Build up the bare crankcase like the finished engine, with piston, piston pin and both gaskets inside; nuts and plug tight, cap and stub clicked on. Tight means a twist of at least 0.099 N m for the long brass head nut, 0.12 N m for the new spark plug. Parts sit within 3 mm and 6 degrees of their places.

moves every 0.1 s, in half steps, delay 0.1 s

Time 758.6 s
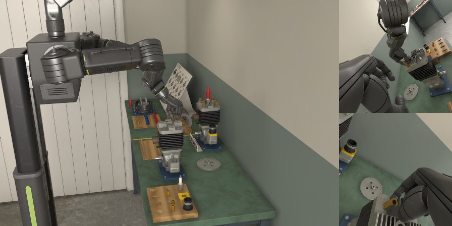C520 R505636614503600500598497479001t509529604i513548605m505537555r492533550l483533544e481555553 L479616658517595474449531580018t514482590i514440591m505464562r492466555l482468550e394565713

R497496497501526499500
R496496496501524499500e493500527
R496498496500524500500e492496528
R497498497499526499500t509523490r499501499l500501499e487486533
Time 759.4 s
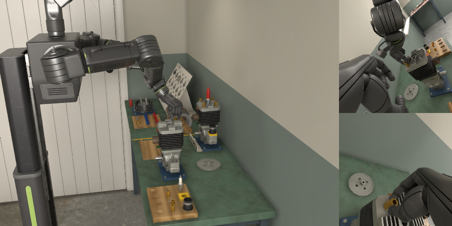C520 R505636614504600499587496450000t508530604i515548605m505538553r491535547l482535543e477552563 L479616658517595474449531580018t514482590i514440591m505464562r492466555l482468550e394565713

R496498496500524500500e487496530
R497496497500526500500t514523490r500501499e486494528
R497498497500526500500e484496530
R497496497500526500500e484496530
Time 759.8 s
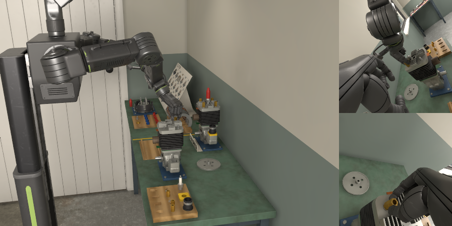C520 R505636614503600498578496438000t507530604i515548605m505538553r491536547l482535543e475551567 L479616658517595474449531580018t514482590i514440591m505464562r492466555l482468550e394565713

R496498496500518500500
Rt516523489
R496498496500504500500
hold
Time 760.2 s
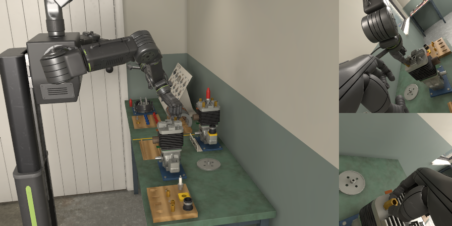C520 R505636614503600498572496431000t508530604i515548605m505538553r491536547l482535543e474550570 L479616658517595474449531580018t514482590i514440591m505464562r492466555l482468550e394565713

hold
Rt514520492i502481491
R497496497500488500500t506509498i500492497
R497496497500472500500t500499500i501500500e510498479
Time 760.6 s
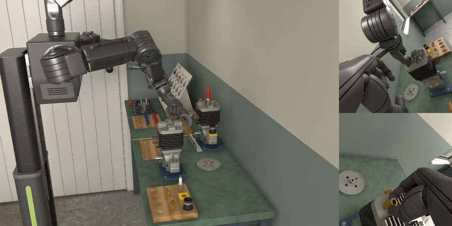C520 R505636614503600498572496431001t508529604i514548605m505538553r491536547l482535543e474550569 L479616658517595474449531580018t514482590i514440591m505464562r492466555l482468550e394565713

R496494496500460500500i501501500e515498467
R496494496500456500500t500499500i500501500e520504458
R497496497500466500500t500498500i500501500
Rt500495500i500503500
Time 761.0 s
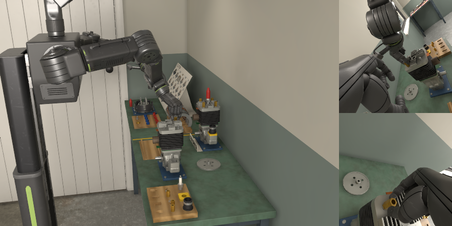C520 R504636613504600498586496448004t508528604i515551606m505538553r491536547l482535543e477550563 L479616658517595474449531580018t514482590i514440591m505464562r492466555l482468550e394565713

Rt502496500i499504499m500499504r500500501l500498502
Rt503497500i498504499m500500505r500498505l500498504
Rt504499501i498502500m500500505r500499504l500499503
Rm500500505r500498504l501500505
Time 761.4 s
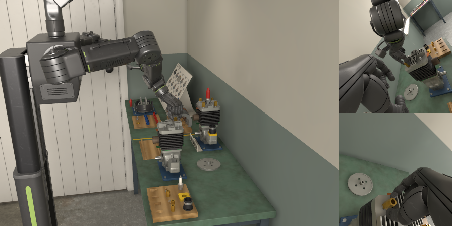C520 R504636614504600498588496453010t510524604i514555605m505537557r491535550l482533545e477550563 L479616658517595474449531580018t514482590i514440591m505464562r492466555l482468550e394565713

Rm500500502r500499504
Rt501500500m500500502r500499504
R501498496m500500502r500500503
Rl500500501
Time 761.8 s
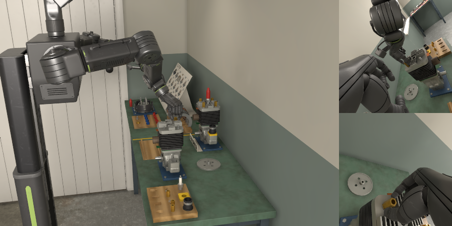C520 R504636613504600498588496453010t512523605i513556606m505537560r492533554l482533549e477550563 L479616658517595474449531580018t514482590i514440591m505464562r492466555l482468550e394565713

hold
Rm500500501
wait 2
R497492497501492501500t500499500i499501500e504500490
R497482497500486500500e507496479
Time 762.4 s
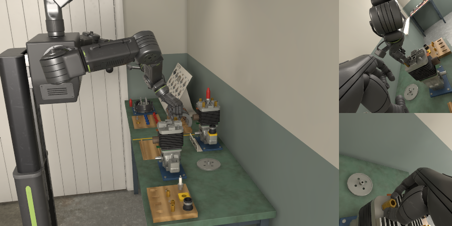C520 R505636613504600498588496453010t513523605i513555606m506537562r492534555l482533550e477550562 L479616658517595474449531580018t514482590i514440591m505464562r492466555l482468550e394565713

R497470497500486500500e510498473
R497460497e508496475
R499440493500496500500e503470475
R497424483500494500500e497444472
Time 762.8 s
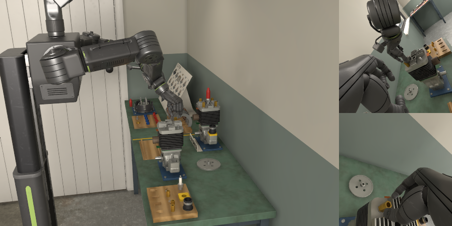C520 R505631613503600499591496459012t512522605i512556606m506537562r492534555l482533550e479548558 L479616658517595474449531580018t514482590i514440591m505464562r492466555l482468550e394565713

R496440451501486501500e494422455
R493474414501480501500e498432431
R493516388501476501500e510468405
R491544381501476501500e517504398
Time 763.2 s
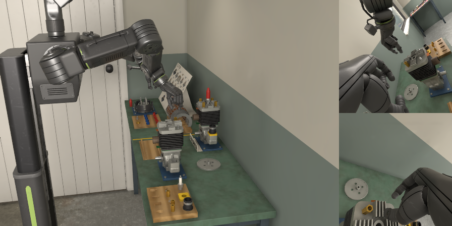C520 R504622604504600499594496467012t512522605i512556606m506537562r492534555l482533550e479536547 L479616658517595474449531580018t514482590i514440591m505464562r492466555l482468550e394565713

R491562384500476503500e515522402
R490568388499474501500e511526409
R490568391499474501500e507540400
R490568391499474501500e503564378
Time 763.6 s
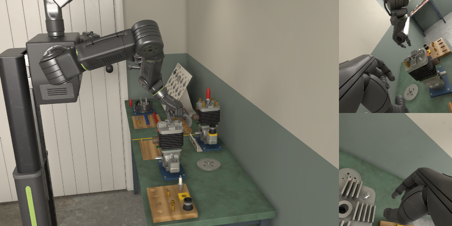C520 R504633584503600500598497482012t512522605i512556606m506537562r492534555l482533550e481540529 L479616658517595474449531580018t514482590i514440591m505464562r492466555l482468550e394565713

R490570388500474503500e490586354
R491570387501474501500e473594346
R491570387501474501500e454594350
R490570388500476500500e436590357 Le506498500
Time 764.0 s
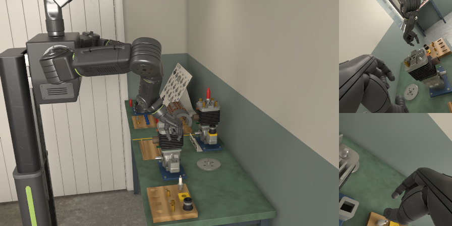C520 R502645566501600501600499498012t512522605i512556606m506537562r492534555l482533550e478555504 L479616658517595474449531580018t514482590i514440591m505464562r492466555l482468550e394565713

R491570390500476500500e423584370
R491570390500474500500e414574383
R491568390500474500500e406562396
R491570390500474500500e405556411
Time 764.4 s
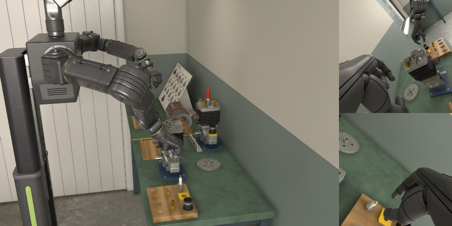C520 R501657547501600501599499513012t512522605i512556606m506537562r492534555l482533550e464569482 L479616658517595474449531580018t514482590i514440591m505464562r492466555l482468550e394565713

R491572393500476500500e415548432
R493572400500476500500
R494570421500480500500
R496562445500484500500
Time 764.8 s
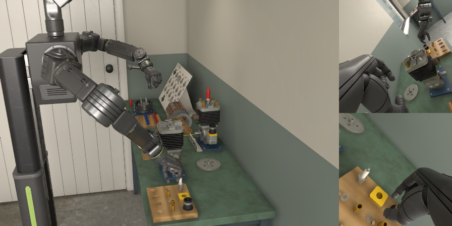C520 R500670529500600500596500528012t512522605i512556606m506537562r492534555l482533550e452575472 L479616658517595474449531580018t514482590i514440591m505464562r492466555l482468550e394565713

R496544473
hold
hold
hold
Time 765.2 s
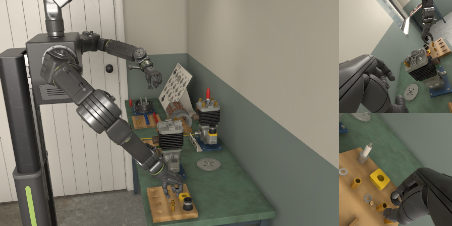C520 R500677524500600501594500533012t512522605i512556606m506537562r492534555l482533550e451578472 L479616658517595474449531580018t514482590i514440591m505464562r492466555l482468550e394565713

R499498499
R499498499
R499502499500502500500
R499508501500504500500
R499516501500506500500
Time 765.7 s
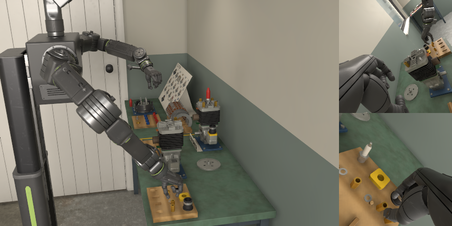C520 R500677524500600501595500532012t512522605i512556606m506537562r492534555l482533550e451578472 L479616658517595474449531580018t514482590i514440591m505464562r492466555l482468550e394565713

R497520500
R497522500
R497520500
R497518500
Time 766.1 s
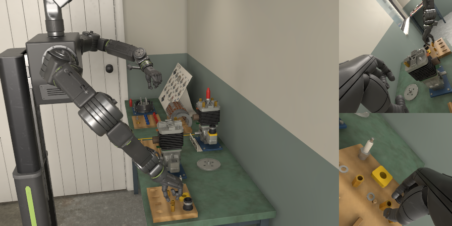C520 R500681524500600500595500530012t512522605i512556606m506537562r492534555l482533550e452581474 L479616658517595474449531580018t514482590i514440591m505464562r492466555l482468550e394565713

R499512499
R499506499
hold
hold
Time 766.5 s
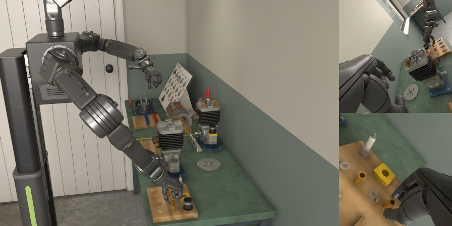C520 R500683524500600500595500530012t512522605i512556606m506537562r492534555l482533550e452582474 L479616658517595474449531580018t514482590i514440591m505464562r492466555l482468550e394565713

Rt500504500i501495500
Rt500506500i501493500
Ri501493500
Rt500505500i501493500
Rt500501499i500496499
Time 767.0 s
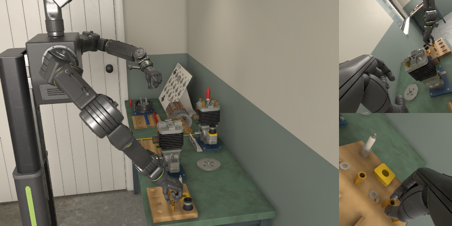C520 R500683524500600500595500530004t512527605i513550606m506537562r492534555l482533550e452582474 L479616658517595474449531580018t514482590i514440591m505464562r492466555l482468550e394565713

Rt501506498i501493497m500500499r500500499l500500499
Rt501509497i501492496m500500497r500500497l500500498
R497492500i501493497
R497484500i501493498m500500497l501500498
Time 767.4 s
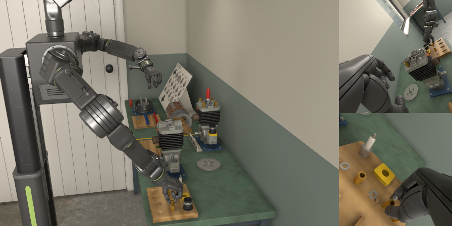C520 R500683524500600501595500530003t513527604i513549605m506537560r492534553l482533548e452582474 L479616658517595474449531580018t514482590i514440591m505464562r492466555l482468550e394565713

R497474500m500500497r500500498l501500498
R499468499r500500498
R497464500
R500462500m500500497r500500498l500500498
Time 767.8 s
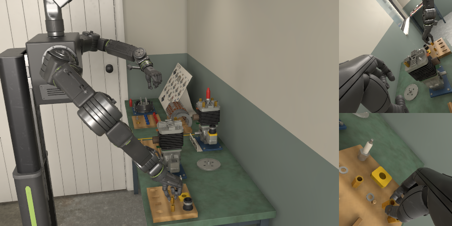C520 R500678524500600500595500530003t513528604i513549606m506537557r492533551l482533546e451579472 L479616658517595474449531580018t514482590i514440591m505464562r492466555l482468550e394565713

R500472500
hold
hold
R497500500
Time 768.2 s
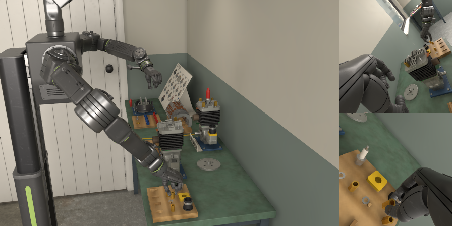C520 R500674524500600500595500530003t513528604i513549606m506537555r492533550l482533545e450577471 L479616658517595474449531580018t514482590i514440591m505464562r492466555l482468550e394565713

hold
R497496500500498500500
R499478510500488500500
R500460520500476500500
R501454533500464500500
R504456541501456499500
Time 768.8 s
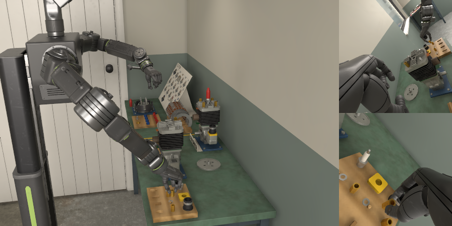C520 R500670526500600500592500538003t513528604i513549606m506537555r492533550l482533545e450574471 L479616658517595474449531580018t514482590i514440591m505464562r492466555l482468550e394565713

R504462547501452499500e516480507
R504464549500452500500e518482510
R503466551500452500500e530476518
R503466551501452501500e540466525
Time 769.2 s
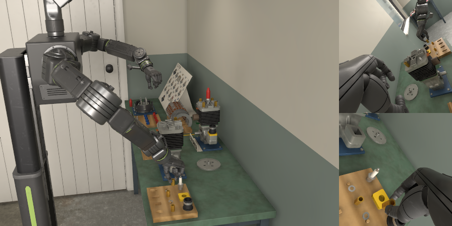C520 R501664534500600500578500562003t513528604i513549606m506537555r492533550l482533545e453570472 L479616658517595474449531580018t514482590i514440591m505464562r492466555l482468550e394565713

R503468551501452501500e548454534
R503468551500454500500e559444548
R503472545501460499500e561440555 Le503498500
R503478534500466500500e554442556
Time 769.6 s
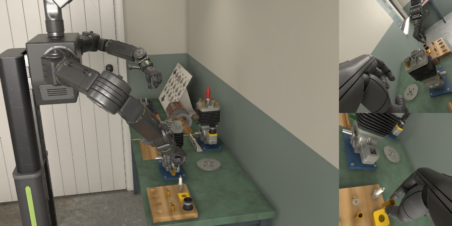C520 R502658543499600501557500582003t513528604i513549606m506537555r492533550l482533545e462562479 L479616658517595474449531580018t514482590i514440591m505464562r492466555l482468550e394565713

R504482527500472500500e533470535 Le503502500
R504480530500472500500e510504513
R500476540500464500500e493536493
R500470548501456501500e490550490
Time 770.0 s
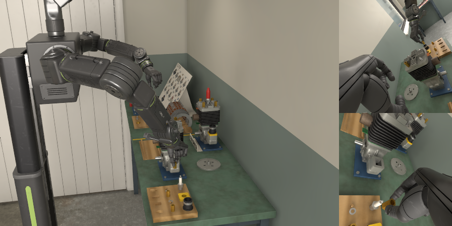C520 R503655548500600500542500591003t513528604i513549606m506537555r492533550l482533545e465560483 L479616658517595474449531580018t514482590i514440591m505464562r492466555l482468550e394565713

R500468551503452500500
R502466552503452500500
R502468552503452500500
R503468554500452500500
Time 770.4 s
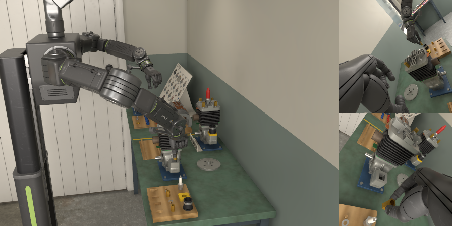C520 R503650557499600501515499599003t513528604i513549606m506537555r492533550l482533545e466566484 L479616658517595474449531580018t514482590i514440591m505464562r492466555l482468550e394565713

R504470552500452500500
R504468552500452500500
R503470551501452501500
R503468551503452500500e537504559
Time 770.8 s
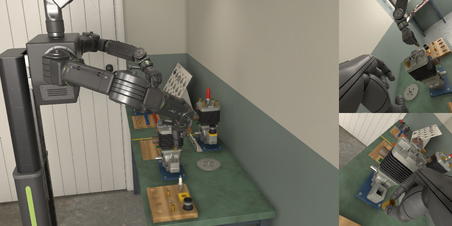C520 R504645567498600500486499599003t513528604i513549606m506537555r492533550l482533545e472568492 L479616658517595474449531580018t514482590i514440591m505464562r492466555l482468550e394565713

R503468551501454499500
R504468552501454499500
R503470551500454500500
R504470552500452500500
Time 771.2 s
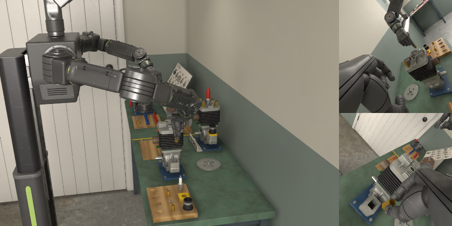C520 R505639576498600501459499591003t513528604i513549606m506537555r492533550l482533545e477568502 L479616658517595474449531580018t514482590i514440591m505464562r492466555l482468550e394565713

R503470551500452500500
R503468551500452500500e530490586
R503470551500452500500e527486592
R503470554500452500500
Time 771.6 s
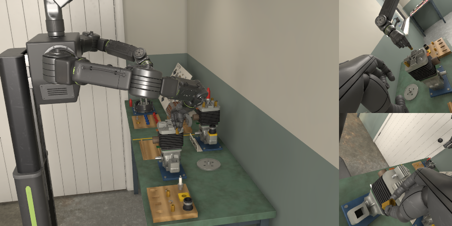C520 R506634585498600500434498575003t513528604i513549606m506537555r492533550l482533545e482567516 L479616658517595474449531580018t514482590i514440591m505464562r492466555l482468550e394565713

R503472554500454500500
R503480551500456500500e510494598
R502496547500460500500e507484606
R503506537499468499500e503480599
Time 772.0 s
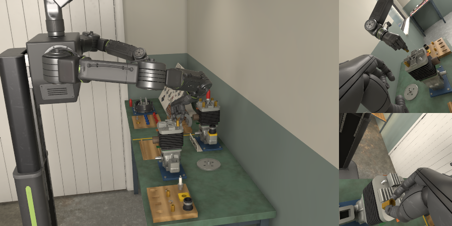C520 R507630594497600500416498554003t513528604i513549606m506537555r492533550l482533545e484566532 L479616658517595474449531580018t514482590i514440591m505464562r492466555l482468550e394565713

R501506521e500484565
R501502507500492497500e500492534
R499498499
hold
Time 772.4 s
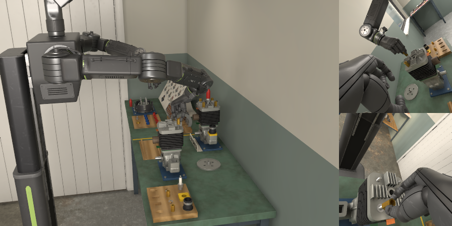C520 R507631599498600499410499544003t513528604i513549606m506537555r492533550l482533545e483563540 L479616658517595474449531580018t514482590i514440591m505464562r492466555l482468550e394565713

hold
R496502496501500501500
R496506496
R496508496
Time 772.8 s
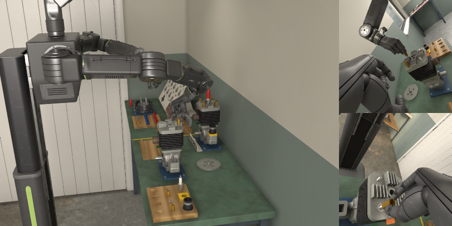C520 R507632598498600499410498544003t513528604i513549606m506537555r492533550l482533545e483563540 L479616658517595474449531580018t514482590i514440591m505464562r492466555l482468550e394565713

R499508496
R499508496
R497508497
R497508497
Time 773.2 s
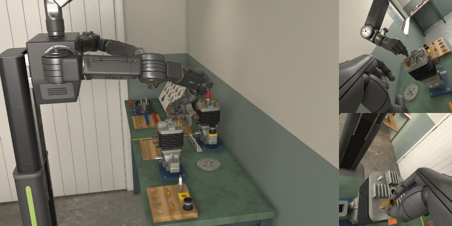C520 R507633598497600500410498544003t513528604i513549606m506537555r492533550l482533545e483565540 L479616658517595474449531580018t514482590i514440591m505464562r492466555l482468550e394565713

R497506497
hold
hold
R497500497496546493500t501509497i502489496r500501499l500501499
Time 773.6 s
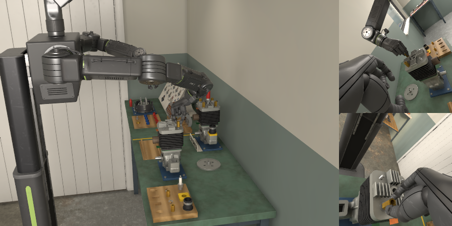C520 R507634598498600500410498544003t512528604i513549606m506537555r492533550l482533545e483565540 L479616658517595474449531580018t514482590i514440591m505464562r492466555l482468550e394565713

R499500499490592487500t502515495i503484494e503480412
R499498499486628483500t502517494i503482493m500501499
R500498500483638486500t502517494i503482492r500501499l500501499
R501498501482640490500i503481492m500500498
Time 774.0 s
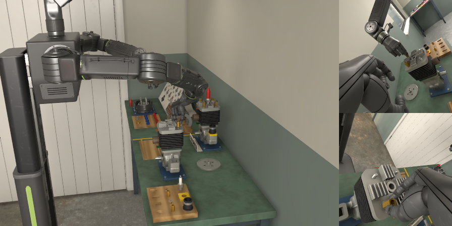C520 R507635598503600492444508583002t512529604i513549606m506538554r492534549l482534544e484559526 L479616658517595474449531580018t514482590i514440591m505464562r492466555l482468550e394564713

R503500503480640494500m500500499
R503500503482636499500e483382565
R503498500483634503500i502483493r499501499e475388593
R504498496490626504500e473416589
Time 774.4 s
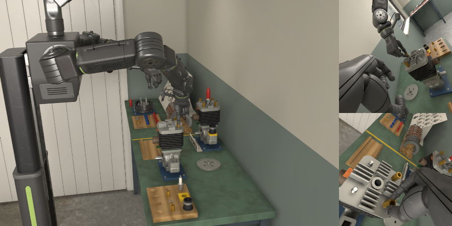C520 R508635599494598480523521595003t511527604i515547605m506538553r492535548l482535543e481539534 L479616658517595474449531580018t514482590i514440591m505464562r492466555l482468550e394565713

R504498493494620503500t505519493e479448569
R501498490499618501500e490480533
R500498492499626499500e507520499
R500498492500634497500t505520492e520552477
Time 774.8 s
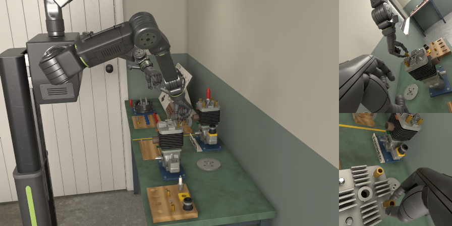C520 R508635598479597486579525556003t511527605i514548605m506538553r491536547l482535543e478533541 L479616658517595474449531580018t514482590i514440591m505464562r492466555l482468550e394565713

R497498492500640497500e527580470
R497498492501640499500e524588482
R497498492500640500500e517578506
R496498493500620500500t502511497i501491497e509552523
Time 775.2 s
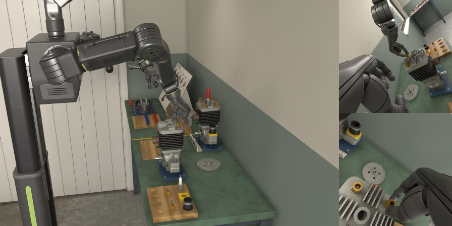C520 R508635598477597506595524481003t512527605i514547605m506538553r491536547l482535543e482546538 L479616658517595474449531580018t514482590i514440591m505464562r492466555l482468550e394565713

R496498496499582501500t500502500i500499500e503528525
R496494499499532501500t501500500i500501500
R497484497500488503500t501499500i500502500
R499480499501448504500t501499500i500502500
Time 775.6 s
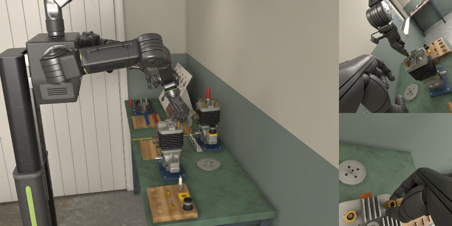C520 R508634598482597514578523442006t511525605i513549606m506538553r491536547l482535543e483549540 L479616658517595474449531580018t514482590i514440591m505464562r492466555l482468550e394565713

R500484500504410510500t501498500i500502500e500488458
R500492503503382511500t501496500i500506500m500500502r500499502l500500501e500494452
R500498503503368508500t501497500m500499505r500499503l501497503e500500452
R500498503501364504500t500499500i499504500m500499504l500499503
